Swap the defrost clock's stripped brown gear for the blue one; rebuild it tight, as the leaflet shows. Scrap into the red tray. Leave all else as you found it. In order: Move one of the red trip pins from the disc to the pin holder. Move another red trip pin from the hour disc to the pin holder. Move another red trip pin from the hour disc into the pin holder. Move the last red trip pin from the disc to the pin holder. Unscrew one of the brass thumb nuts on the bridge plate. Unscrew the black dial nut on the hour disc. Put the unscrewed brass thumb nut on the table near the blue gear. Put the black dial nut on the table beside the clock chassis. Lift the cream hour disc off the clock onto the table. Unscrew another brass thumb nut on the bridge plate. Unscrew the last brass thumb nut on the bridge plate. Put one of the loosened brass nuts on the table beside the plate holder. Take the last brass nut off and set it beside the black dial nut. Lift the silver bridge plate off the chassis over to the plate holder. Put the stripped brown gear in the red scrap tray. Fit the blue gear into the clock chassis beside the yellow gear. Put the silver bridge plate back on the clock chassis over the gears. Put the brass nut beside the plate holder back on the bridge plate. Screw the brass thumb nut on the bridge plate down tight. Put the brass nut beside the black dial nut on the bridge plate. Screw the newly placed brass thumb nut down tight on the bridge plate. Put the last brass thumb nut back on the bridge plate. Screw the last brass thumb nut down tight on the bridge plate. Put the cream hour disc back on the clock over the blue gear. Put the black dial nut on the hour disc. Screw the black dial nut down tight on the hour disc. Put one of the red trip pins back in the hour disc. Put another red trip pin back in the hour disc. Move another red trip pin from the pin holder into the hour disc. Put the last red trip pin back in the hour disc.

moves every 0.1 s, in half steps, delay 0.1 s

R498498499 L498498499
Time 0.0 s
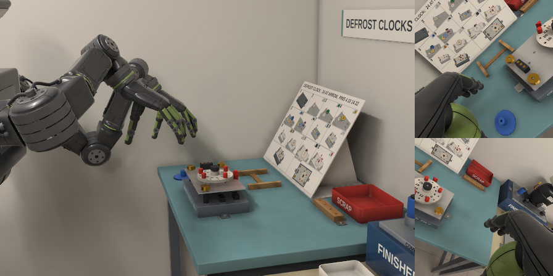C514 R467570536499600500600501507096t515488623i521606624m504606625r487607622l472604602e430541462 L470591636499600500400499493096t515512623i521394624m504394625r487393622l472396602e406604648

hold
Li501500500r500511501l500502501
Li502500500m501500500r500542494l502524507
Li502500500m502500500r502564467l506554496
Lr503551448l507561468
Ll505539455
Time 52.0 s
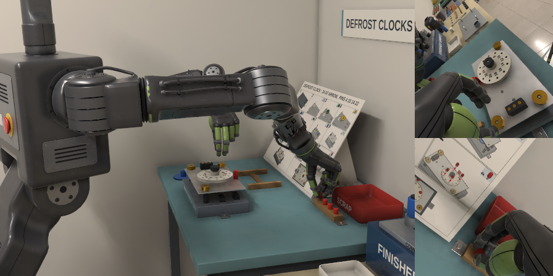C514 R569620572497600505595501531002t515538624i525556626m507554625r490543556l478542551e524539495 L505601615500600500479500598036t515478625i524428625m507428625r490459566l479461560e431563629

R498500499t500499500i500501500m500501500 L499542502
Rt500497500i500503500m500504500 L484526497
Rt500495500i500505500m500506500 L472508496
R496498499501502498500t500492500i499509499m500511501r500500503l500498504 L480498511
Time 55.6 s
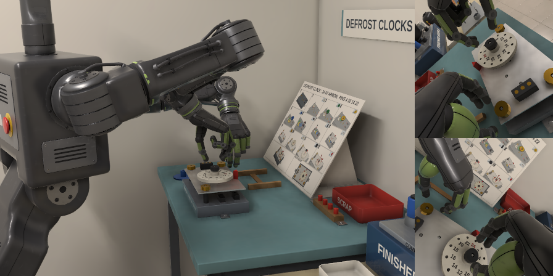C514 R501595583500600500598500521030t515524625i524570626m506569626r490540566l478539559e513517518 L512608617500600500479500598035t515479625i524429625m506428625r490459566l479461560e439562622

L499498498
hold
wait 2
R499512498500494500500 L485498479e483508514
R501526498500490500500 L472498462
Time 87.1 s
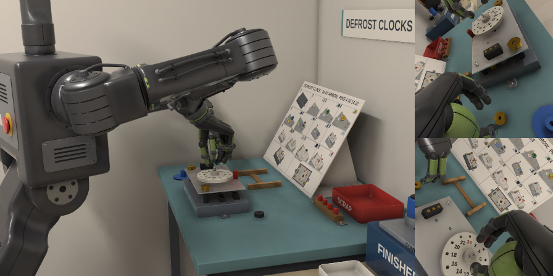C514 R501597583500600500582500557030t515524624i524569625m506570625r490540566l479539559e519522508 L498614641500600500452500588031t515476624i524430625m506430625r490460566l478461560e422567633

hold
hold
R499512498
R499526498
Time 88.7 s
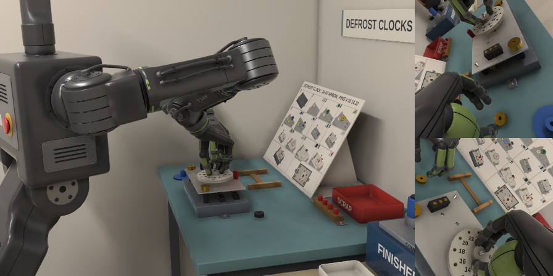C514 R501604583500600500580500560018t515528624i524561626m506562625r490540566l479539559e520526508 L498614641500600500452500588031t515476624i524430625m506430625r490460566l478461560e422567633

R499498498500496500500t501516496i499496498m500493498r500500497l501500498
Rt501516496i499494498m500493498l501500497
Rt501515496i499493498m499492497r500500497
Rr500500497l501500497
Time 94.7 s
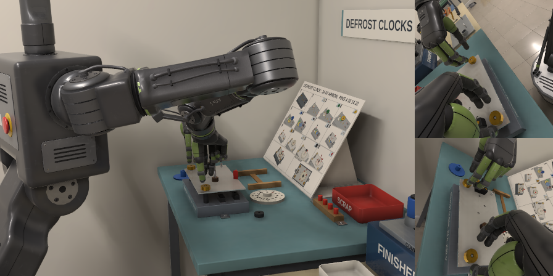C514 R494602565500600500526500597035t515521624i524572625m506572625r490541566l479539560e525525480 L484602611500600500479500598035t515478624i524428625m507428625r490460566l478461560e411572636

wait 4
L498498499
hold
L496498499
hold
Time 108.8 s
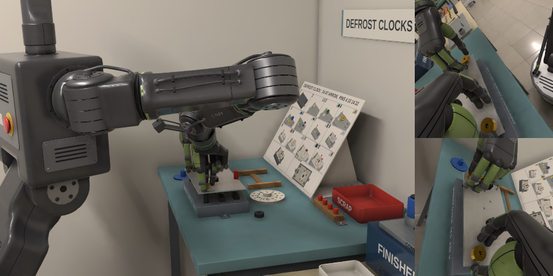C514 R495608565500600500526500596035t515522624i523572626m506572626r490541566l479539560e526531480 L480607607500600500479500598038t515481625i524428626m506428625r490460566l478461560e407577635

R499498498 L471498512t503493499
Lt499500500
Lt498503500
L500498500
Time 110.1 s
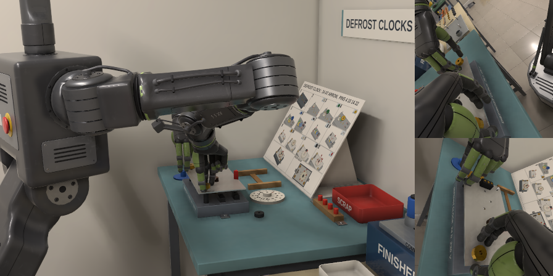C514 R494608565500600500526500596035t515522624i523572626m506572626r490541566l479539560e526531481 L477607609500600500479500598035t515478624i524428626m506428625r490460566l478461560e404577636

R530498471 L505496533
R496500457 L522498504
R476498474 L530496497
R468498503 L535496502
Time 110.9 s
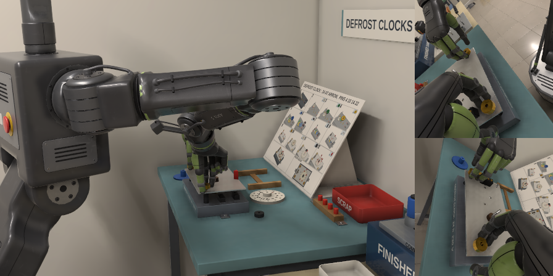C514 R493608562500600501527499596039t515522624i524576626m506576626r490541566l479539560e526531478 L484607615500600499480501598038t515478624i526422626m506428625r490460566l478461560e411574635

R473500519i500498500m500491498 L513496479m501499500
R499498539i500501501m500492498 L506496487m500496501
R507498531i500502500m500498499 Li500499500m500497501
Ri500502500m500501500
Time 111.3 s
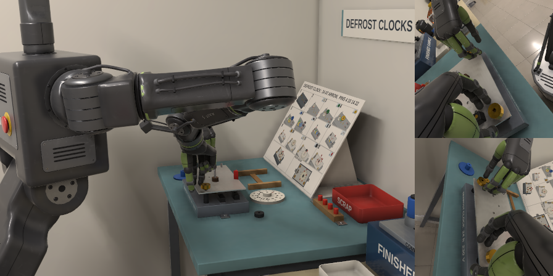C514 R488608567500600500526500596033t515522624i524570625m506570625r490541566l479539560e526532487 L487607612500600500479500598034t515478624i524430625m506429625r490460566l478461560e414574634

hold
hold
hold
R498498499
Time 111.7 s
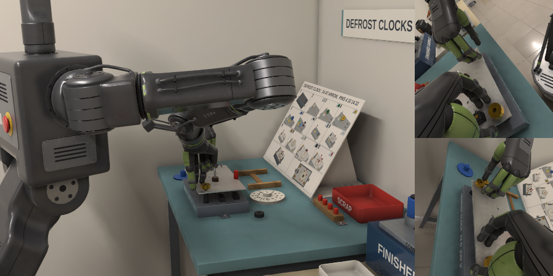C514 R488608568500600500526500596035t515522624i524572625m506571625r490541566l479539560e526532487 L487607612500600500479500598035t515478624i524428625m506428625r490460566l478461560e414574634

R511498505
R529498515
R536498513 L499498489
R528498498 L497498470
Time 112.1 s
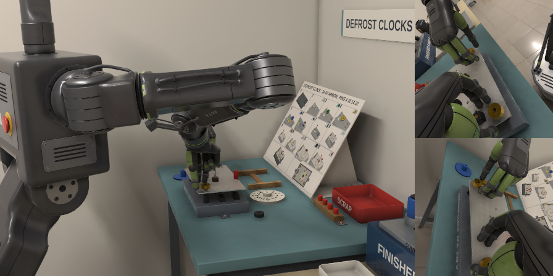C514 R491608570500600500526500596035t515522624i524572625m506572625r490541566l479539560e526532487 L487607612500600500479500598035t515478624i524428625m506428625r490460566l478461560e414574634

R526498491e501488482 L490498466
R529498494t494505499 L482498482
R530498490t494508499 L478498491t503495500
R528498475t497511499 L476498489t506493500
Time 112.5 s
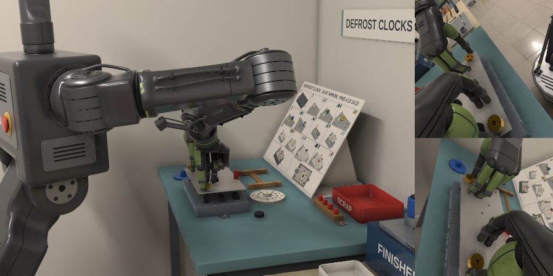C514 R496608569500600500526500596043t516514625i524572625m506572625r490541566l479539560e526530484 L485607608500600501479500598041t510484624i524428625m506428625r490460566l478461560e412576634

R514498454t500508499 L469498493t507491500
R495498442t501501500 L457498506t508488500e464498516
R480498456t502498500 L459496525t506489499
R469500491t502497501 L473498546t501498500
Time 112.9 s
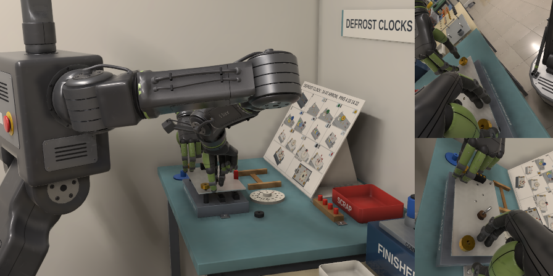C514 R500607561500600500526500596032t513525624i524572625m506572625r490541566l479539560e526530473 L479607608500600500479500598035t516478625i524428625m506428625r490460566l478461560e406576636

R464500514 L495500544t498503500
R453502517i501497500 L515500521
R450500508i501492499 L525496501
R452500498i500492499 L529496500m499504499
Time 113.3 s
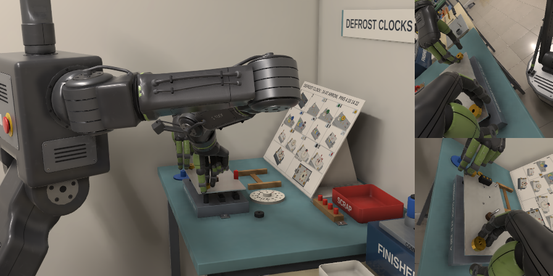C514 R493607562501600500527499596039t515522625i524575626m506576626r490541566l479539560e526532479 L478607615500600499480501598037t516477624i524428625m508423626r490460566l478461560e405575637

R465502506i500497500m501492499 L532496504m498508499
R493502531i499500500m500491498 L534498506m498511498
R514500538t500504499i499500500m500499499 L530498499m498512498
R522500517t500510498i499496499m499499499r500500498l500500498 L526498485m499509498
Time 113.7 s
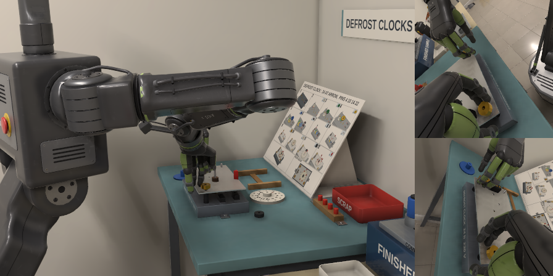C514 R488608566500600500526500596034t515522625i524570625m507571625r490541566l479539560e526533485 L484607615500600499480500598037t516478624i525424626m506428626r490460566l478461560e412574635

R525500495t500501500i500501500m500501500r500499500l500500499e502490480 L516498467i498506499m500501500
R526500485t500504500i500498500m500496500r500500499 L506496454m500496501
R521498487t500501501i501498501m500497501r500500501l500500501 L496496459i500501500m500493501
R511500493500498500500m500496501 L483498480i501499500
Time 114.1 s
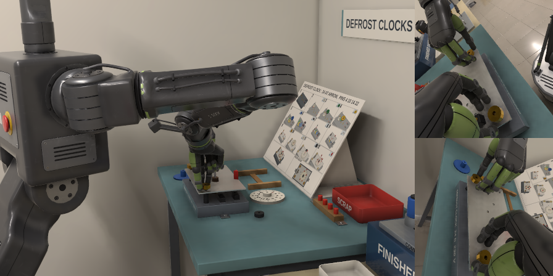C514 R493608566500600500526500596029t515526624i523570625m506571625r490540565l479539559e526531482 L487607610500600500479500598033t516478624i523429625m506432625r490460566l478461560e413574634

R501498498500496500500t500498500i500496500m500496500 L475498492
R498498499i500494500m500495500 L472498489t505493499i500499500
R497498497500498500500i500494500m500495500 L466498494t507491499
R497498497500496500500i500495500m500495500 L458500506t507489499
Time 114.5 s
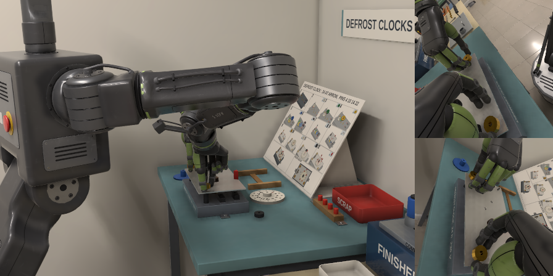C514 R495608566500600500524500597024t515526624i524564625m506565625r490540566l479539560e526531481 L483607607500600500479500598043t510486625i524428625m506428625r490460566l478461560e410575635

R499498498i500494500m500495500 L463498526t503491499
R501498498500498500500t500502500i500497499m500498499 L473498546t500499500
R499498498500496500500t501509498i499495498m500496498r500500498l500500498 L494498542t498502500
R499500498t501515497i498492497m499494497r500500497 L516498517t498503501
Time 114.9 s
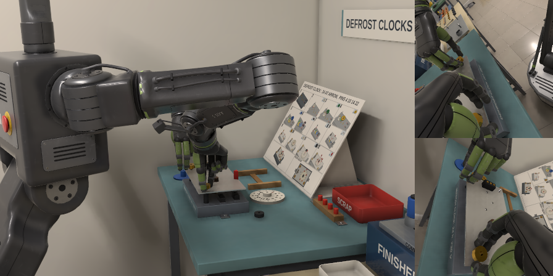C514 R494608566500600500522500597020t515526624i524561626m506562626r490540566l479539560e526531481 L476607613500600500479500598032t517475624i524428625m506428625r490460566l478461560e403575637

R499498496500498500500t501516496i498491497m499493497l501500497 L528496498
Rt501511498i499493498m500494498r500500497 L531496501m499504500
Rt501510497i499492497r500500497l501501497 L530498505m499508499
Rt501512497i498490497m500492497 L527500506m499510498
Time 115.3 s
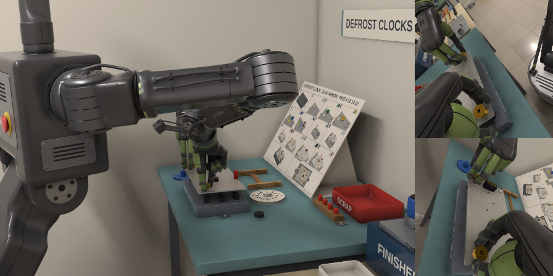C514 R494608565500600500521500598017t515529624i524561626m506561625r490540563l479539557e526530480 L480607615500600499479501598038t515478625i524428625m507421626r490460566l478461560e407574636

Rt500514496r500500497l500500498 L523500499m500509498
Ri498490497l500500498 L522498484i499506500m500506499
Rm500492496r500501497l500500498 L515498477i499507500m501500500
Rt501512497i498491497m500493497l500501498 L509498484m500497501
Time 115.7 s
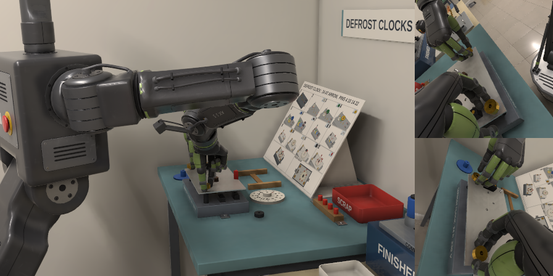C514 R494608565500600500521500598017t515529624i524560626m506561625r490540559l479540554e526530480 L486607614500600500479500598034t515478625i524426625m506432625r490460566l478461560e413574634

Rt501510498i498493498m500494498l500501498 Li500500499m500495501
Rr499501498 Li500499500
Rt501512497i498492497m499494497l500501499
Rt500506499i499496499m500497499r500501500 L492498498t500496499i500501500m500502499
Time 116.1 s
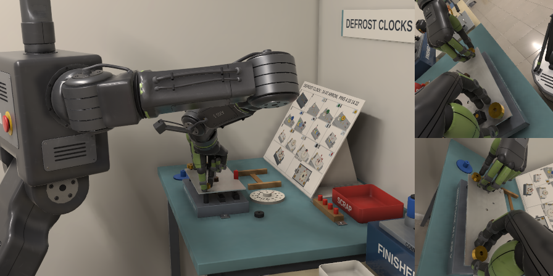C514 R494608566500600500521500598017t515528624i524560626m506561625r490541557l478541551e526530480 L487607612500600500479500598034t515478625i523429625m507428625r490460566l478461560e414574634

R499498498500498500500t500500499i500499500m501500500r501499501l500500501 L485500495t500491498i500505499m500505499r500500498l501500498
R499498498500496500500t500498500i500502500m501502500 L481500494t500496500i500502500m500502500r500500499l501500500
Rt500496500i500504500m500504500 L481500494t500492498i500504499m500503499r500500498l500500498
R499496498500498500500t500491500i500512499m499510499r500499502l501499502 L487500496t500499501i500503501m500504501r500500501l500500501
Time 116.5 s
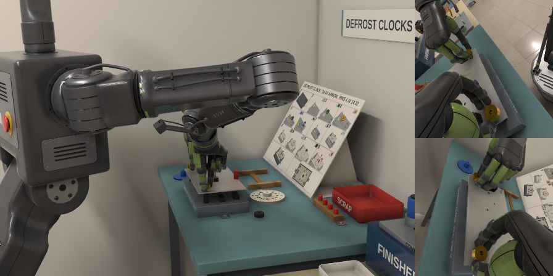C514 R494608565500600500519500598020t515527624i524562626m507562626r491541557l478541552e526530480 L485608612500600500479500598025t515472623i523432625m507432625r490460565l479461559e411575634

R498496499500496500500t500494500i500512499m499511499l501499504 L492498498500498500500t500503501i500504501
R513496498502502501500t500498500i500507499m500506500r499500505l500499503 Li500503501m500503501
R538496493502514501500i500501500r499500504l500500503 L499498498500498500500i500506500m500505500
R538496478500518500500r500499503l500500503 L501498498500496500500i500507500m500506500
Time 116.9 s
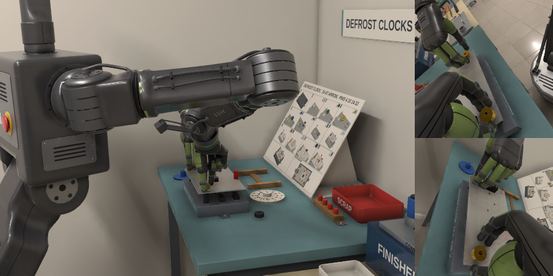C514 R495608565500600500519500598038t515520624i524574625m506573625r491540560l479540555e526529479 L483608611500600500478500598023t515473624i523435626m507435626r490460566l479461559e409575635

R512498460r500500502l500500502 Li500507500m500506500
R484498464r500500502l500500502 L498498499500496500500t500495499i500503499m500501499
R469498491r500500502 Lt501488497i499505497m499503497r500500498l500500498
R461500513i500499500r500500502 L497500503500496500500t501482495i498507496m499505496r500500497l501500497
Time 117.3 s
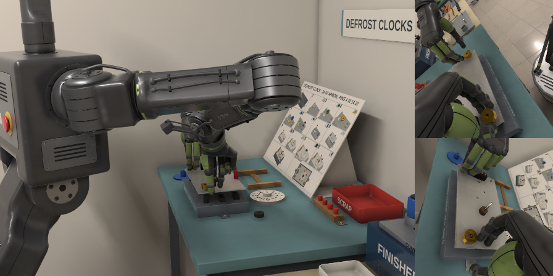C514 R499607559499600500526500596036t515522624i524572625m507572625r490540564l478540558e525530472 L484608611500600500476500597020t515474625i524440627m507440626r490460566l479461560e409575635

R451500518l501499501 Lt502482495i498508497m499507497
R447500509i501492499r500501501 L496496501501498498500i498510497r500500497l501499497
R451500498i500492499e498504533 L496496499t501485496r500500497
R465500506m500493498 Li498512496m500508497l500500498e501496504
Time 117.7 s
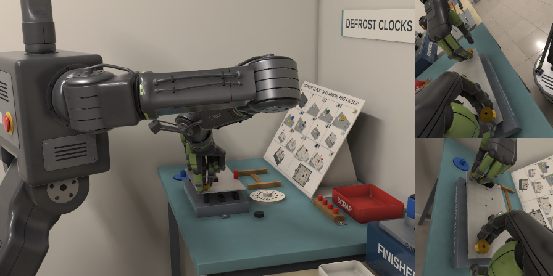C514 R492607562500600500527500596039t515522624i524573626m506578627r490540566l479539559e526532479 L483608611500600500474500596017t515470624i524438626m506439625r490460563l479461556e408576635

R491500531i499500500m499491498 Lr500500497l500500498
R504498541i500501500m499495499
Ri500502500m500499500 Li498510497r500499497l500499498
R501498504m500501500
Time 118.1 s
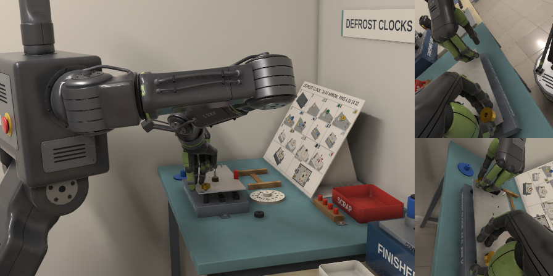C514 R488608568500600500526500597034t515522624i524571625m506570625r490540566l479539560e526532487 L483608611500600500473500596017t514471624i524439626m506439625r490460559l479460553e408575636

hold
Lr500499499l500499499
hold
hold
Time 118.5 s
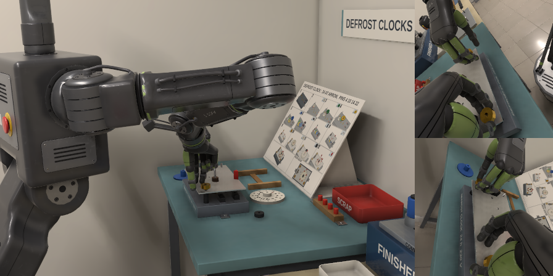C514 R488607568500600500526500597035t515522624i524572625m506571625r490540566l479539560e526532487 L483608611500600500473500596017t515471624i524439626m506439625r490459557l478459552e408575636

Lr499499499l500499499
hold
hold
R520498510 L498498499500484500500
R538498518 L498498499500468500500
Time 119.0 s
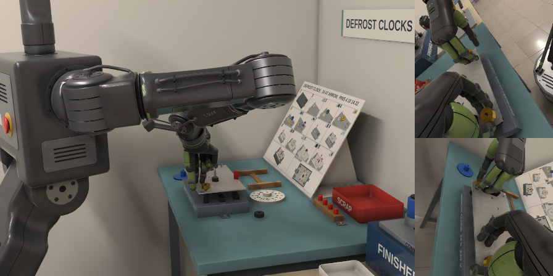C514 R490608569500600500526500597035t515522624i524572625m506571625r490540566l479539560e526532487 L483608611500600500469500595017t515471624i524439626m506439625r490458556l478458551e407575636

R535498508 L498496499500462500500
R525498495 L498494499500462500500
R525498493t495505499 L498492499500472500500
R528498496t494508499 L498488499500482500500
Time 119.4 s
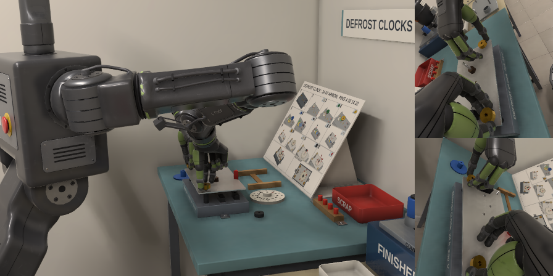C514 R495608569499600500526501597042t519515625i524572625m506571625r490540566l479539560e526531485 L483607611500600500447500585017t514471624i524439626m506439625r490458556l478458551e402577637

R530498484t495510499 L500484500500490500500
R522498469t500505499m500501500 L500482500
R500500473t502504500i499497500m500497500 L504478501
R478500491t503508498i499494499m500494499r500500497l500500498 L512476508500498500500
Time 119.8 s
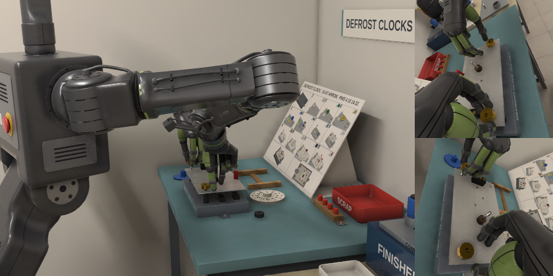C514 R501608565500600500526500596034t513523624i524572625m506572625r490540566l479539560e526530478 L484604612500600500442500581017t514471624i523439626m506439625r490458556l478458551e401576637

R468500501t502502500i500499500m500499500r499500500l499500500 L536484527500494500500
R470502503t501506499i500497499m500498499r500500498l500500498 L560492545500492500500
R480500502t500500502i500497501m500497501r500500502l500500501 L573498555500492500500
R494498500500498500500i500497501m500497501 L578498559501490498500
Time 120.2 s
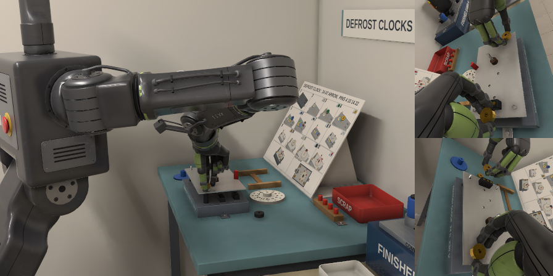C514 R495608565500600500526500597025t515528623i523568625m506568624r490540564l478539558e526532480 L493602619500600500438500579017t515471624i523439626m506439625r490458556l478458551e408573637

R499498498500496500500t500496501i500498501m500497501 L578500559502488499500
R499498498i500495500m500495500 L573504555502490499500
R498498499500496500500i500494500m500495500 L558518545502492499500
R498498499i500494500m500495500 L539536531501494498500
